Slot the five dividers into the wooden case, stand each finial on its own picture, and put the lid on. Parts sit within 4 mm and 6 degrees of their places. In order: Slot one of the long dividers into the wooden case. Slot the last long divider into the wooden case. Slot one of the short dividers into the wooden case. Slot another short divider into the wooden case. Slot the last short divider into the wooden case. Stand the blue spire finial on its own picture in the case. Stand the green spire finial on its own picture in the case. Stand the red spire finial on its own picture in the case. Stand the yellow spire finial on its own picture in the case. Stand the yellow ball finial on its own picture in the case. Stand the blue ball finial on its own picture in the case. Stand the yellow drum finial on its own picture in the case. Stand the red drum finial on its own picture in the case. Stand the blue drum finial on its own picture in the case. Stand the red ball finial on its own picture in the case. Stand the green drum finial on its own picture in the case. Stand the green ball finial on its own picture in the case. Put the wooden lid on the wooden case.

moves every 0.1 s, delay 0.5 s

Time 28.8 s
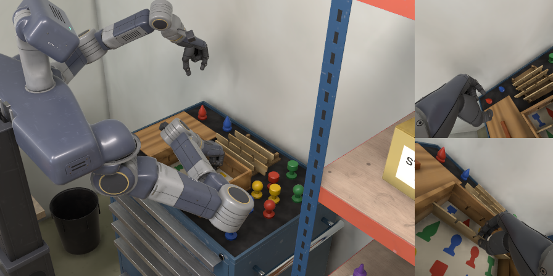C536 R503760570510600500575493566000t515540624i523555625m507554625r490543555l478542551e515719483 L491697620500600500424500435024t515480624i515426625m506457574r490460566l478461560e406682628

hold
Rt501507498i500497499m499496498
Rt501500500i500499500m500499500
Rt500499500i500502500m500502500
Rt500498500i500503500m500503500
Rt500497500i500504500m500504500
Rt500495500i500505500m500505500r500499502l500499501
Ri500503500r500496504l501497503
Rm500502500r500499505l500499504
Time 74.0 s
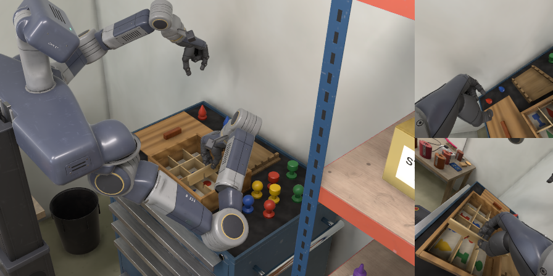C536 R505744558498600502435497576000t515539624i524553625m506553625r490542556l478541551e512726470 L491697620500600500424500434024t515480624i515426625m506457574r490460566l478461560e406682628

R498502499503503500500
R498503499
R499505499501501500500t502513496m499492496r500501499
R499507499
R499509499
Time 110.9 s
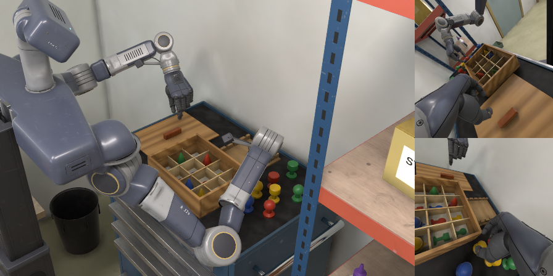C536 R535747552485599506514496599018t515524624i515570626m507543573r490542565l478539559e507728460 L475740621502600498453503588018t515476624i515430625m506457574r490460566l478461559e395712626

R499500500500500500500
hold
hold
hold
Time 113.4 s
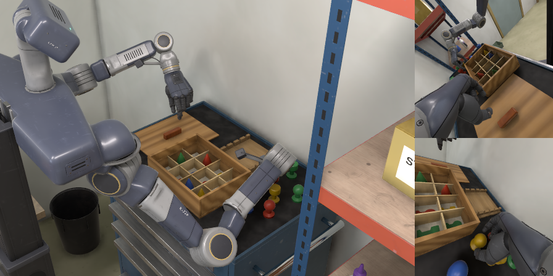C536 R541760553481598507517496599027t515518625i515576626m507543574r490540566l478539559e505732463 L475740621502600497453503588018t515476624i515430625m506457574r490460566l478461559e395712626

Rt500505500i500493500
Rt500504500i500493500
Rt500501499i500497499
Rt501505499i501493498m500500499r500500499
Rt501508498i501492497m500500497r500500497l501501497
R499495500t501509498
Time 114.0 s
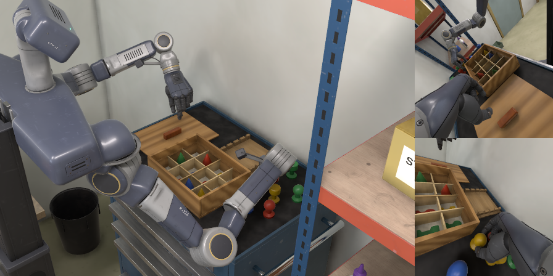C536 R541760553481598507517496599019t515523625i515570626m507543574r490540566l478539559e505732463 L475740621502600497453503588018t515476624i515430625m506457574r490460566l478461559e395712626

R499486500t500509498m500500497r500500497
R499473499t500508499i501493499m500500497r500500497l500500498e511486500
R498459499500499500500m500500497l500500498e516479500
R494453501m500500497r500500497l500501498e516478502
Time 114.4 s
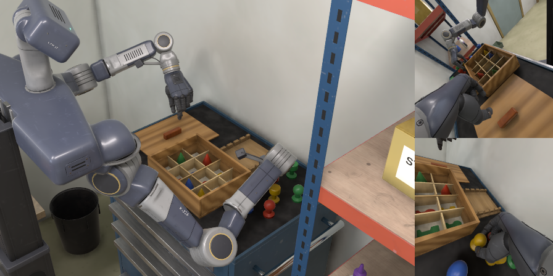C536 R541760553481598507517496599017t515523624i515567626m507543574r490540566l478539559e505732463 L475740621502600497453503588018t515476624i515430625m506457574r490460566l478461559e395712626

R486455504500499500500e514481505
R474465508500498500500m500500497r500501498l500501498e509488505
R461480512e503497505
R453491515500499500500e499504506
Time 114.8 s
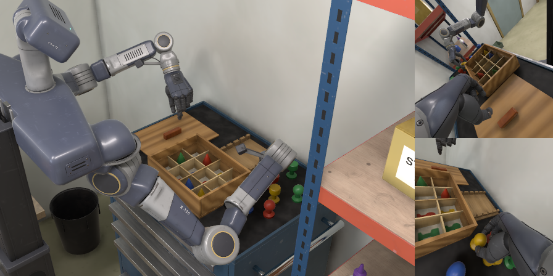C536 R541754553481598507517496599016t515524624i515567625m507544570r490540562l479540556e507730463 L475740621502600497453503588018t515476624i515430625m506457574r490460566l478461559e395712626

R450498516500499501500t501508498m500501499r500501499e497507508
R449500517500498501500e498506511
R448500517e499505513
R448500516500499500500e500504516
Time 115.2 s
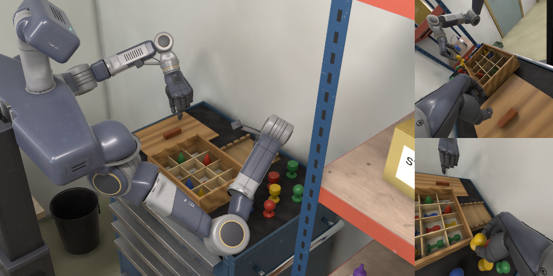C536 R535736555481598507515496599016t515524625i515567626m507544567r490541559l478541553e513722464 L475740621502600498453503588018t515476624i515430625m506457574r490460566l478461559e395712626

R449499516500499500500e501503519
R449499517500498500500e503501521
R449499517
R450502516501499500500
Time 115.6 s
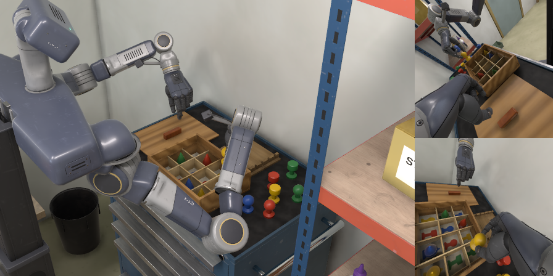C536 R514734562481598506513496599016t515524624i515567626m507544565r490542558l478541552e512724467 L475740621502600497453503588018t515476624i515430625m506457574r490460566l478461559e395712626

R452508514501499500500
R462515511500499501500
R476523507500499501500
R487524503500499500500e492512498
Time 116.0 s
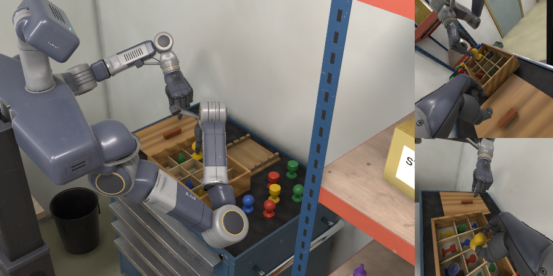C536 R492734569481598506511496599016t515524624i515567626m507544565r490542558l478541552e512725475 L475740621502600497453503588018t515476624i515430625m506457574r490460566l478461559e395712626

R495519500e495508495
R499511499
R500505499
R500501499
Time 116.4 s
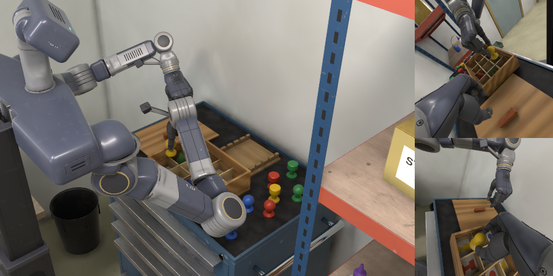C536 R472737575481598506509496599016t515524624i515567626m507545565r490542558l478541552e511727485 L475740621502600497453503588018t515476624i515430625m506457574r490460566l478461559e395712626

hold
hold
hold
R499507498
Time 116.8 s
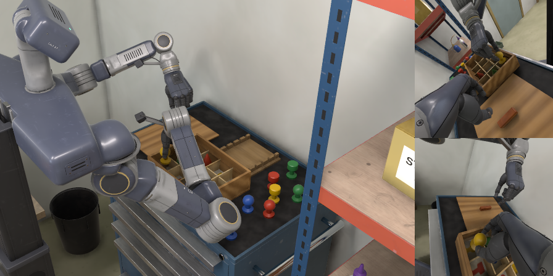C536 R469746576480598505509496600016t515524624i515567626m507545565r490542558l478541552e508731484 L475740621502600497453503588018t515476624i515430625m506457574r490460566l478461559e395712626

R499515498
R500521498
R500522499
R499518499
R499512499
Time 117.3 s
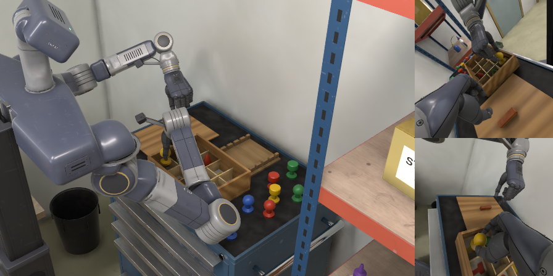C536 R469746576481598505508496600016t515524624i515567626m507545565r490542558l478541552e508732484 L475740621502600497453503588018t515476624i515430625m506457574r490460566l478461559e395712626

R500507499
hold
hold
hold
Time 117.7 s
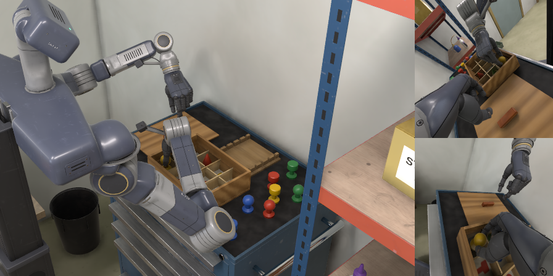C536 R469755576480598505509496600016t515524624i515567626m507545565r490542558l478541552e504736480 L475740621502600497453503588018t515476624i515430625m506457574r490460566l478461559e395712626

hold
hold
Rt500505499i500494499
Rt500502500i500498500
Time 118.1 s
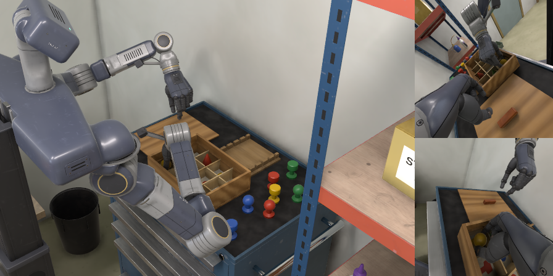C536 R469758576480598505508496600016t515524624i515567626m507545565r490542558l478541552e502738479 L475740621502600497453503588018t515476624i515430625m506457574r490460566l478461559e395712626

Rt500499500i500501500
Rt500498500i500502500
Rt500497500i500503500
R499500499t500496500i500504500
Rt500498500i500505500m500499502r500500502l500500502
Rm500499505r500498503
hold
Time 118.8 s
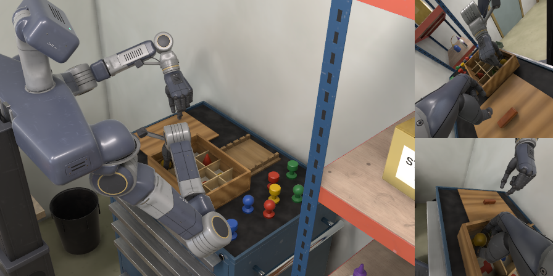C536 R469758576481598505508496600018t515523624i515568626m507545565r490542558l478541552e502738479 L475740621502600497453503588018t515476624i515430625m506457574r490460566l478461559e395712626

Rr500500502l500500502
R500498499r500500501
R500490499r500500501
R501480499i500501499r500500501l501499500e510489507
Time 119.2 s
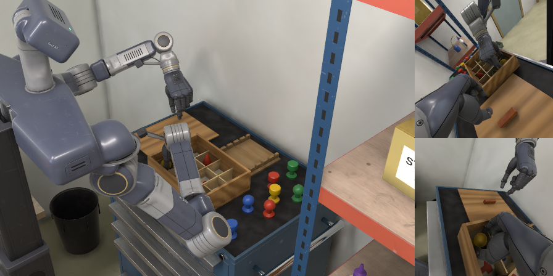C536 R469758576480598505508496600023t515520624i515572626m507544566r490542559l478541553e502738479 L475740621502600497453503588018t515476624i515430625m506457574r490460566l478461559e395712626

R505475495500500499500m500500501r500500501l501499501e513485504
R513476489500501497500m499500503r500500502l501499502
R528483480500501497500m499500503r500500502l500499503
R539491473500501497500i500499501m500500503r500500502l500500502
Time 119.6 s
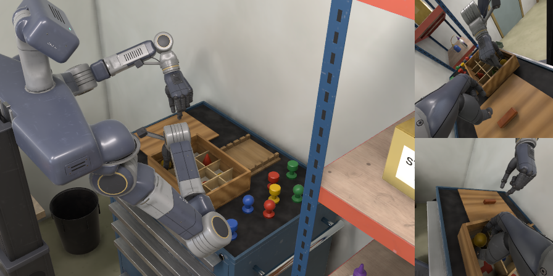C536 R469758576480598505508497600023t515520624i515573626m507544570r490541562l478541556e502738479 L475740621502600497453503588018t515476624i515430625m506457574r490460566l478461559e395712626

R545497469499502496500m500500502r500500502l500500502
R546499468499502496500i500499500e497496463
R546500469499501496500e496495465
R546500470499501496500e494495469
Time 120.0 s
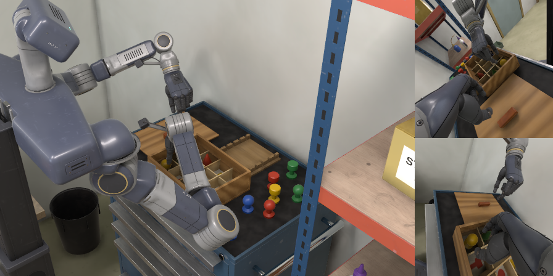C536 R474748573483598505509496599024t515520624i515574625m506543571r490540563l479540557e507733479 L475740621502600497453503588018t515476624i515430625m506457574r490460566l478461559e395712626

R546499470500502496500e493495472
R546499469500502496500
R546500469499501496500
R545501470499501496500
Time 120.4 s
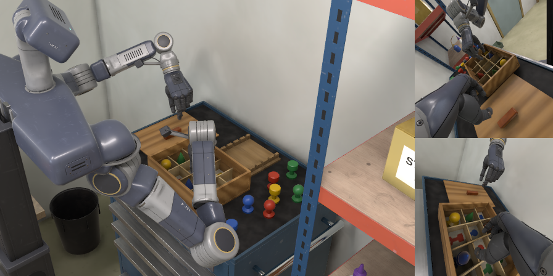C536 R494747560489599505512496599023t515520624i515573625m506543574r490540566l479539559e506732464 L475740621502600497453503588018t515476624i515430625m506457574r490460566l478461559e395712626

R539505473499502497500
R531510478499502497500
R518513487499501497500e494502494
R508513495e496502497
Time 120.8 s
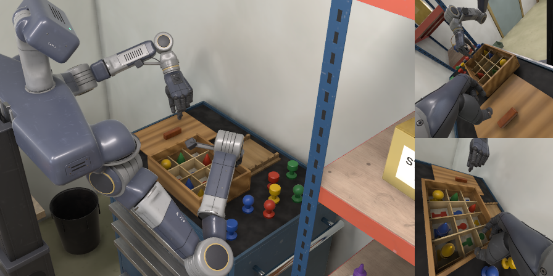C536 R515747548494600505514496599023t515520624i515573625m506543574r490540566l479539560e503730451 L475740621502600497453503588018t515476624i515430625m506457574r490460566l478461559e395712626

R501509498500500498500
R499504500
hold
hold
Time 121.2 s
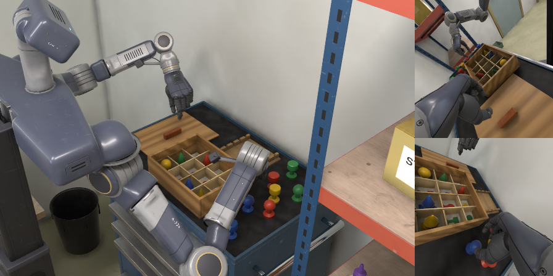C536 R531750537499600504516496599023t515520624i515573625m506543574r490540566l479539560e499730445 L475740621502600497453503588018t515476624i515430625m506457574r490460566l478461559e395712626

hold
R499506500t500498500i500503500
R499513500
R500514500t500498500
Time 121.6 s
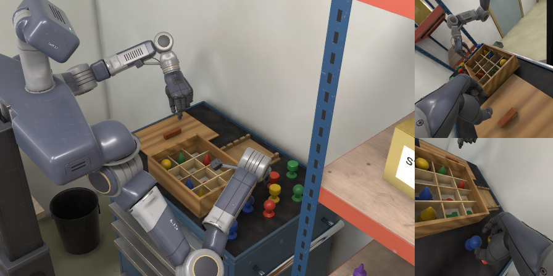C536 R532753537501600504515496599023t515520624i515573625m506543574r490540566l479539560e497731444 L475740621502600497453503588018t515476624i515430625m506457574r490460566l478461559e395712626

R499511500
R499507500
R499503500
hold
hold
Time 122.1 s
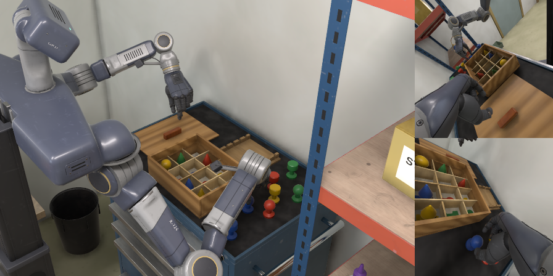C536 R532756537501600504515496599026t515519624i515575625m506543574r490540566l479539560e496733444 L475740621502600497453503588018t515476624i515430625m506457574r490460566l478461559e395712626

hold
Rt500505500i500496500
hold
Rt500505500i500496500
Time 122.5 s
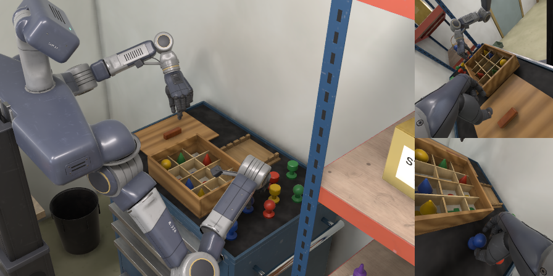C536 R533760537501600504516496599027t515518624i515576625m506543574r490540566l479539560e495734445 L475740621502600497453503588018t515476624i515430625m506457574r490460566l478461559e395712626

R499500499t500504500i500496500
Rt500504500i500496500
Rt500504500i500496500
Rt500501500i500496500
Rt500502499i500497499
Rt500506499i500495499m500500497r500500497l500500498
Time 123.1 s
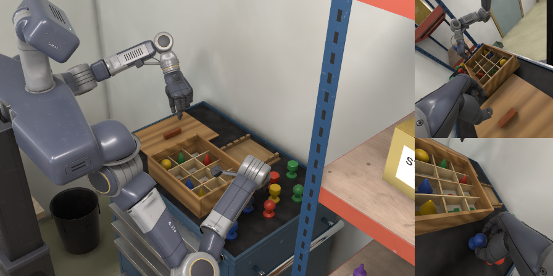C536 R533760537501600504515496599021t515522624i515573625m506543574r490540566l479539560e495734445 L475740621502600497453503588018t515476624i515430625m506457574r490460566l478461559e395712626

Rl501500497
R499494500t501507499i501495499m500500497r500500497
R499486500i501493499m500500497r500500497l501501498
R498474500m500500497r500500497l500500498
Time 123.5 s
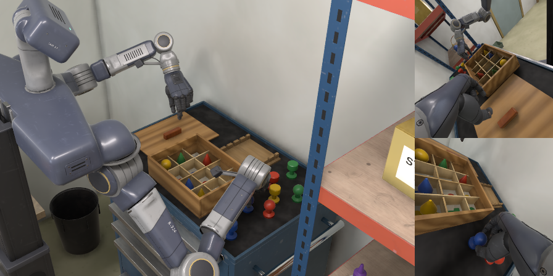C536 R533760537501600504515496599017t515525625i515570626m506543574r490540566l479539560e495734445 L475740621502600497453503588018t515476624i515430625m506457574r490460566l478461559e395712626

R498461500t500507499m500500497r500500497l500500498e520479500
R493457505500499500500m500500497r500501498l500500498e523476502
R484462512500498500500m500500497r500501498l500501498e521479508
R474474521e518486515
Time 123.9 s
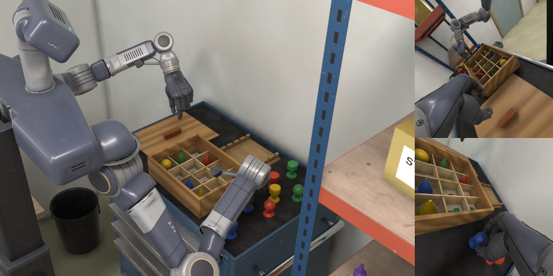C536 R533759537501600504516496599015t515526624i515569625m506543571r490540563l479539557e495734445 L475740621502600497453503588018t515476624i515430625m506457574r490460566l478461559e395712626

R466487529500499500500e515493520
R462495533500498500500m500501499r499501499l500501499e514497525
R461499534e513498528
R460500534e513497531
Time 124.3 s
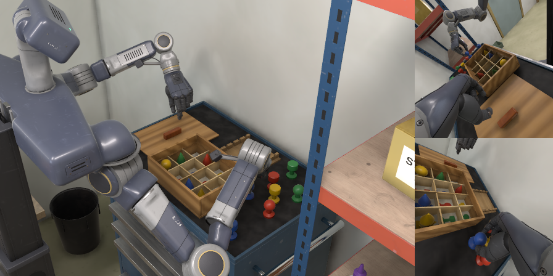C536 R532745538501600504515496599015t515526625i515569625m506543567r490540560l479540554e502727445 L475740621502600498453503588018t515476624i515430625m506457574r490460566l478461559e395712626

R460500534501499500500e512496534
R461500534501498500500
R461502533
R466508528500499500500
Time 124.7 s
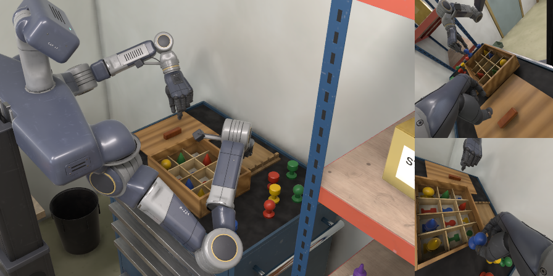C536 R518738549501600504512496599015t515526625i515569625m506544565r490541558l478541553e509723453 L475740621502600498453503588018t515476624i515430625m506457574r490460566l478461559e395712626

R475516520500499500500
R485518512
R493515504
R498509500501499500500
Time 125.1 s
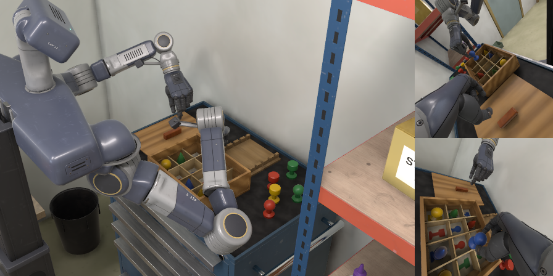C536 R501738564501600504511496599016t515526625i515569625m506544564r490542558l478541552e514721467 L475740621502600498453503588018t515476624i515430625m506457574r490460566l478461559e395712626

R500504499
R500502499
hold
hold
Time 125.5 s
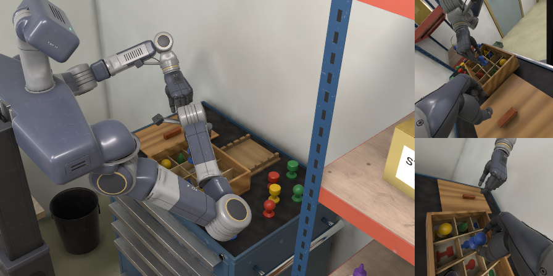C536 R490744574501600504509496599016t515526625i515569625m506544564r490542558l478541552e514723478 L475740621502600497453503588018t515476624i515430625m506457574r490460566l478461559e395712626

hold
R499506498e500499498
R499515498
R500521498
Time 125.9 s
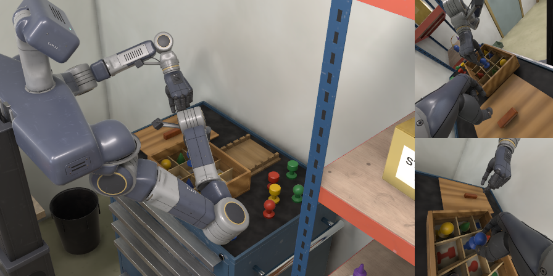C536 R490747574501600504509496600016t515526625i515569625m506544564r490542558l478541552e512725478 L475740621502600497453503588018t515476624i515430625m506457574r490460566l478461559e395712626

R499522499
R499518499
R499512499
R499506499
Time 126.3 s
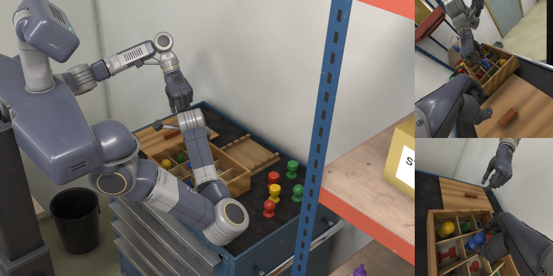C536 R490749574501600504509496600016t515526625i515569625m506544564r490542558l478541552e512725477 L475740621502600497453503588018t515476624i515430625m506457574r490460566l478461559e395712626

R499503499
hold
hold
hold
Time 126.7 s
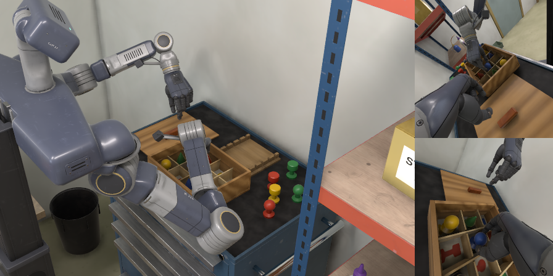C536 R490757574501600504509496600016t515526625i515569625m506544564r490542558l478541552e509730474 L475740621502600497453503588018t515476624i515430625m506457574r490460566l478461559e395712626

Rt500504499i500497499
Rt501500500i500501500
Rt500499500i500502500
Rt500497500i500503500
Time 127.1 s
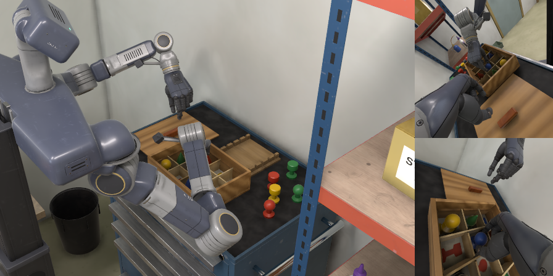C536 R490758574501600504509495600016t515526625i515569625m506544564r490542558l478541552e508731474 L475740621502600497453503588018t515476624i515430625m506457574r490460566l478461559e395712626

Rt500496500i500504500
Rt500496500i500503500
Rt500497500i500501500m500500502r500499502l500499501
Rm500499505r500500502l500500503
R500494499m500500506r501497504l501498505
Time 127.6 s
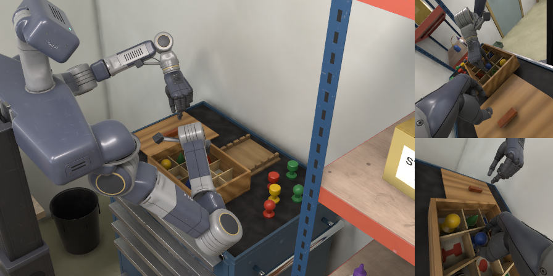C536 R490759574501600504509496600018t515525625i515571625m506544564r490542558l478541552e508731474 L475740621502600497453503588018t515476624i515430625m506457574r490460566l478461559e395712626

R500486499m500500506r500499505l500499503
R501480498500502500500m500500504
R505478496500504500500m500500502r500501503l500500502
R516480492501507500500m500500502r500500502l501499503e506490495
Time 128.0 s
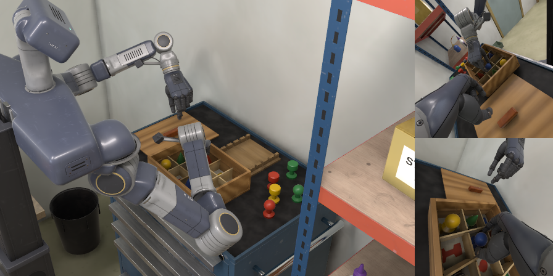C536 R490759574501600504509496600023t514520625i515574625m506544566r490541559l478541553e508731474 L475740621502600497453503588018t515476624i515430625m506457574r490460566l478461559e395712626

R531484485501509500500r500500502e504492483
R543490479501508500500t501500500e500495475
R548495477501507500500e497498473
R549497477501507499500e496498475
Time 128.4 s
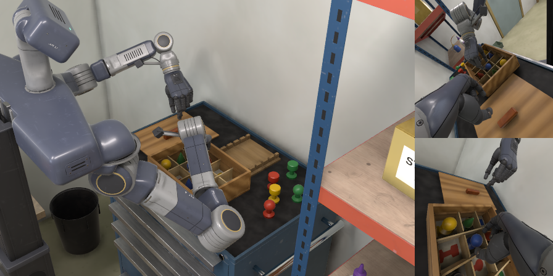C536 R491752574501600504511496599023t514520625i515573625m506544572r490540564l478540557e510729475 L475740621502600497453503588018t515476624i515430625m506457574r490460566l478461559e395712626

R548499478501507499500e495498478
R548500478501506499500e495498481
R548501478501506500500e496498484
R548503478501506500500e497498488
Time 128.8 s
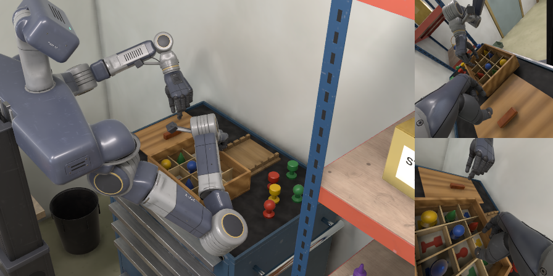C536 R505747567501600506522494597023t515520625i515573625m506544574r490540566l479539560e511726468 L475740621502600497453503588018t515476624i515430625m506457574r490460566l478461559e395712626

R548504478501507499500e498498490
R543506479501507499500e498499493
R536509483501508499500e497501496
R525510488501507499500
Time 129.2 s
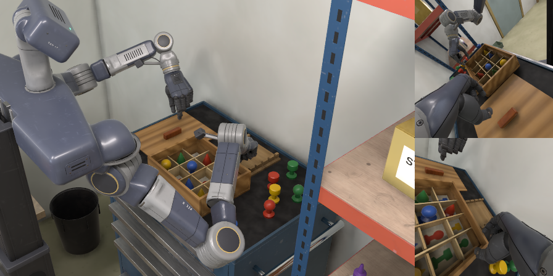C536 R527747558503600507531492595023t515520625i515573625m506544574r490540566l479539560e509725458 L475740621502600497453503588018t515476624i515430625m506457574r490460566l478461559e395712626

R513509493501506499500
R504507497500504500500
R500504499500502500500
hold
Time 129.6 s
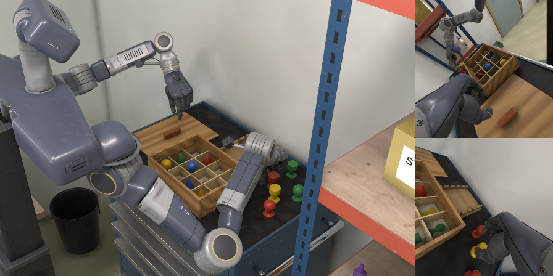C536 R547749550504600508541491591023t515520625i515573625m506544574r490540566l479539560e508725453 L475740621502600497453503588018t515476624i515430625m506457574r490460566l478461559e395712626

hold
hold
hold
R499505500t500497500i500503500
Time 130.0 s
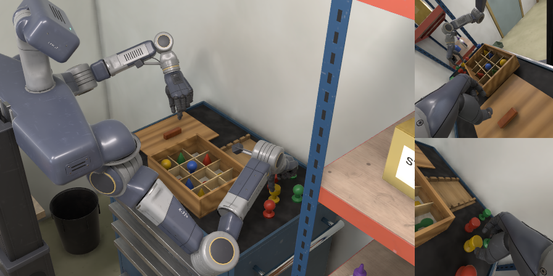C536 R553753547504600509548490587023t515520625i515573625m506544574r490540566l479539560e506726452 L475740621502600498453503588018t515476624i515430625m506457574r490460566l478461559e395712626

R499510500
R499511500
R499508500
R499505500
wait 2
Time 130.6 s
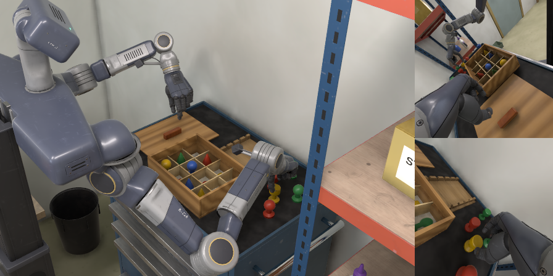C536 R553754547505600509548490587024t515519625i515574625m506544574r490540566l479539560e505727452 L475740621502600497453503588018t515476624i515430625m506457574r490460566l478461559e395712626

hold
hold
Rt500506500i500495500
hold
